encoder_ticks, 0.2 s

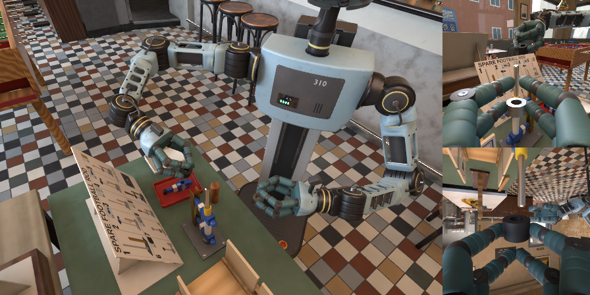R joints 95 79 -99 101 -23 59 9, 483 -213 359, 17 92 -36, -98 19 0, 25, tips 19 -20 131, 19 21 130, -19 5 131, -19 -6 131. L joints 11 32 -28 119 -81 38 -147, 443 -17 304, 29 -96 0, -96 -29 0, 4, tips 19 11 129, 19 -9 128, -19 -18 131, -19 19 131. Torso joints 686. Base. Camera 844 24 847, -66 -26 -70, -40 92 3
3134,2947,927,3195,1791,2714,2153,25,19,-20,131,19,21,130,-19,5,131,-19,-6,131,2174,2413,1730,3400,1121,2481,374,4,19,11,129,19,-9,128,-19,-18,131,-19,19,131,686,0,0,2048

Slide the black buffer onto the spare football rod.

3006,2970,942,3305,2055,2529,1908,10,19,-12,129,19,9,126,-19,-8,124,-19,7,125,2174,2413,1730,3399,1121,2481,374,3,19,11,129,19,-9,128,-19,-9,128,-19,9,128,686,0,0,2048
